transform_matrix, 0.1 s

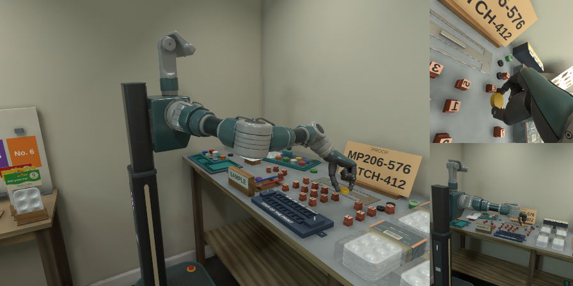R 508 -505 80, -12 -30 -94, 92 -39 0, 16, tips 15 25 125, 15 70 125, 7 44 68, -10 41 61, -21 40 55. Base. Camera -270 -1091 488, 42 87 -25, 90 -44 -4
matrix: 0.368 0.922 -0.123 0.508 0.870 -0.388 -0.303 -0.505 -0.327 0.005 -0.945 0.080; gripper: 0.016; thumb: 0.015 0.025 0.125; index: 0.015 0.070 0.125; middle: 0.007 0.044 0.068; ring: -0.010 0.041 0.061; little: -0.021 0.040 0.055
base: 0.000 0.000 0.000

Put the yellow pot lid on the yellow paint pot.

matrix: 0.285 0.954 -0.093 0.495 0.903 -0.300 -0.309 -0.436 -0.323 0.004 -0.947 0.078; gripper: 0.001; thumb: 0.015 0.031 0.124; index: 0.016 0.063 0.124
